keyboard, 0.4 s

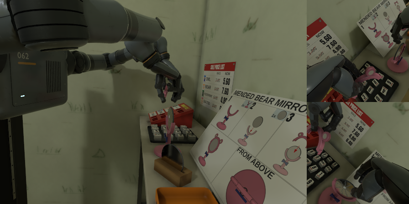R 63 94 650, 12 99 0, 96 -11 24, 22, tips 17 28 124, 25 66 125, 6 66 125, -13 40 67. L 72 75 855, -20 98 -7, -96 -18 21, 5, tips 17 -35 122, 24 -57 124, 6 -57 124, -14 -43 56. Base. Camera 309, 1 17 99, 100 -7 0

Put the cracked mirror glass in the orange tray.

R> d9 f1 w2 i1 e3 j2 x1 L> x5
